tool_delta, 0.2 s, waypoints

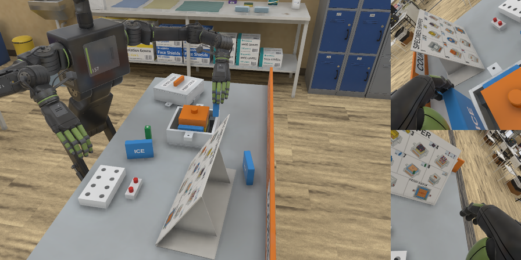R -373 567 759, 0 100 0, 77 0 -64, 96, tips 15 -25 116, 21 118 116, 4 119 118, -12 119 114, -28 112 97. L 84 649 1217, -2 100 0, 11 0 99, 96, tips 15 14 122, 21 -112 121, 4 -111 123, -12 -106 122, -29 -104 103. Base. Camera 865, -1 57 82, 100 1 0

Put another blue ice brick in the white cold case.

R500500500t500500500i500500500m500500500r500500500l499502498 L516491519501501509499t499483503i500516505m500509502r500500500l500500500 B500500500
